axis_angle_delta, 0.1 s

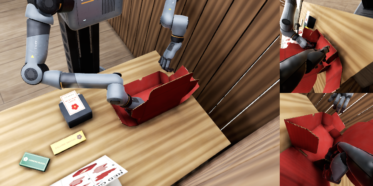R 545 -33 40, 26 -3 -96, 14 99 0, 0, tips 16 34 107, 24 48 107, 6 46 62, -14 43 56. L 447 268 138, 48 32 -82, -7 94 32, 0, tips 67 -95 79, 27 -81 104, 6 -86 112, -16 -82 107. Base. Camera 891 -428 1055, -36 40 -84, 56 81 14

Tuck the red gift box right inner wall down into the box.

right position: 0.1 -0.1 -1.4; rotation: -0.38 0.84 0.39 0.9; thumb: 0.3 1.8 -0.8; index: -0.1 -1.3 -0.9; middle: 0.0 -0.1 0.2; ring: 0.0 0.0 0.0
left position: 0.4 0.0 -0.6; rotation: -0.04 0.37 0.93 0.3; thumb: 0.0 0.0 0.0; index: 0.0 0.0 0.0; middle: 0.0 0.1 -0.1; ring: 0.1 0.2 -0.2
base: 0.0 0.0 0.0
